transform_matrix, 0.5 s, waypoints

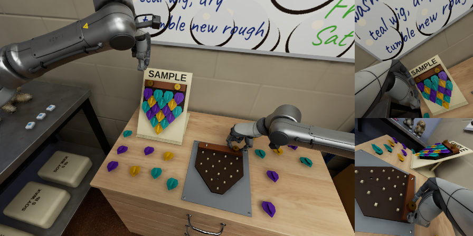R 595 -197 44, 0 -2 -100, 43 90 -2, 16, tips 15 28 134, 17 73 135, 7 47 75, -11 45 66. L 654 162 362, 0 0 -100, -100 0 0, 5, tips 17 -35 122, 19 -66 124, 7 -47 80, -11 -44 71. Base. Camera 138 7 635, 72 7 -69, 9 -100 0
right matrix: -0.904 0.427 -0.002 0.595 0.427 0.904 -0.018 -0.197 -0.006 -0.017 -1.000 0.044; gripper: 0.016; thumb: 0.015 0.028 0.134; index: 0.017 0.073 0.135; middle: 0.007 0.047 0.075; ring: -0.011 0.045 0.066
left matrix: 0.001 -1.000 -0.002 0.654 -1.000 -0.001 0.002 0.162 -0.002 0.002 -1.000 0.362; gripper: 0.005; thumb: 0.017 -0.035 0.122; index: 0.019 -0.066 0.124; middle: 0.007 -0.047 0.080; ring: -0.011 -0.044 0.071
base: 0.000 0.000 0.000

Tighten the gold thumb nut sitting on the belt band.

right matrix: -0.867 -0.499 0.004 0.595 -0.499 0.867 -0.007 -0.196 0.000 -0.008 -1.000 0.046; thumb: 0.015 0.027 0.134; index: 0.016 0.073 0.136; middle: 0.007 0.047 0.079; ring: -0.011 0.043 0.071
left matrix: 0.000 -1.000 -0.001 0.654 -1.000 0.000 0.000 0.161 0.000 0.001 -1.000 0.362; middle: 0.007 -0.047 0.081
